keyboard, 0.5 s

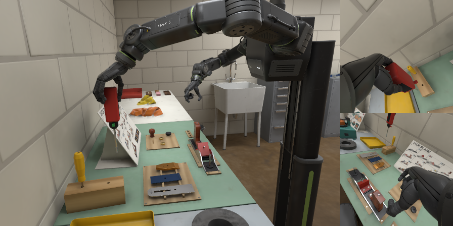R 121 267 1173, 17 94 -30, -87 0 -49, 36, tips 12 6 94, 13 73 95, 5 37 62, -8 34 56, -18 33 50. L -192 140 694, -2 100 5, 95 1 32, 35, tips 3 -15 103, 18 -61 105, 4 -64 105, -12 -63 102, -24 -58 92. Base. Camera 1357, -1 27 96, 100 3 0

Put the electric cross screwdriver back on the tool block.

R> d2 r1 x1 L> d2 r2 x15 thumb -1 -1 0 ring 0 0 1 B 49 -11 1.4
